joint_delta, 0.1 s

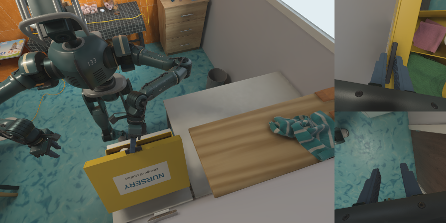R joints 93 55 -87 119 87 -91 -26, 421 -210 1020, 14 0 -99, 99 0 14, 35. L joints 92 54 -78 111 77 -65 -36, 538 160 1113, 57 -35 -74, -79 0 -61, 13. Torso joints 417. Base. Camera 759 266 1730, -49 11 -86, 27 96 -3

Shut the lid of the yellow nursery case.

L479532498556459528527500 B500500500
